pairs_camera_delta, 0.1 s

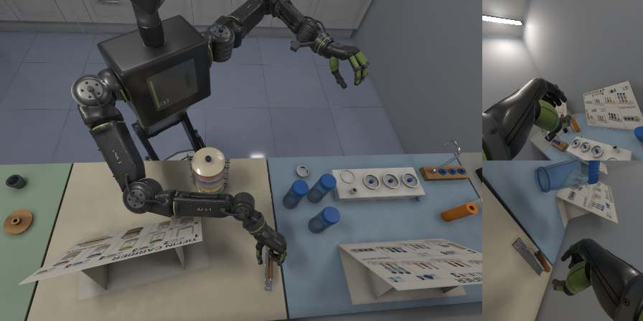R 93 321 765, -9 95 31, 100 9 2, 28, tips 15 17 125, 15 77 125, 6 43 74, -10 40 66, -22 39 60. L 343 -245 754, 39 89 23, -52 0 86, 29, tips 15 -24 124, 21 -69 125, 4 -68 125, -12 -70 122, -28 -71 109. Base. Camera 1764, 7 -48 -87

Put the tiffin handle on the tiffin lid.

R: position x=+5 y=+8 z=+3 rotation rx=-2.2 ry=-1.4 rz=+1.3 grip=-1 thumb thumb_x=+0 thumb_y=+0 thumb_z=+0 index index_x=+0 index_y=+0 index_z=+0 middle middle_x=+0 middle_y=+0 middle_z=+0 ring ring_x=+0 ring_y=+0 ring_z=+0 little little_x=+0 little_y=+0 little_z=+0 | L: position x=+0 y=+0 z=+0 grip=-1 thumb thumb_x=+0 thumb_y=-1 thumb_z=+0 middle middle_x=+0 middle_y=+0 middle_z=+0 ring ring_x=+0 ring_y=+0 ring_z=-1 little little_x=+0 little_y=+0 little_z=+0 | base forward=+0 left=+0 turn_left=+0.0
